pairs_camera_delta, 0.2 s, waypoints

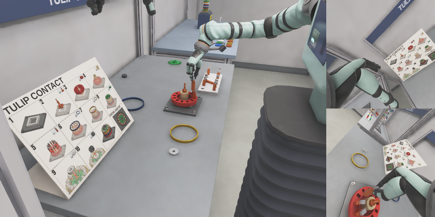R 129 -134 1021, 0 86 52, -76 34 -56, 0, tips 14 30 104, 13 47 106, 6 38 53. L -70 -176 417, -1 86 51, 99 9 -14, 81, tips 13 10 103, 18 -89 104, 3 -89 105. Base. Camera 563, 1 -86 -51

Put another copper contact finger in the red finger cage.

R: position x=+0 y=+35 z=+19 rotation rx=-0.5 ry=-2.5 rz=-1.0 thumb thumb_x=+0 thumb_y=+11 thumb_z=-4 index index_x=+2 index_y=-10 index_z=-4 middle middle_x=+0 middle_y=+0 middle_z=+0 | L: position x=+1 y=-1 z=+0 rotation rx=+0.1 ry=+0.4 rz=+0.1 | base forward=+0 left=+0 turn_left=+0.0
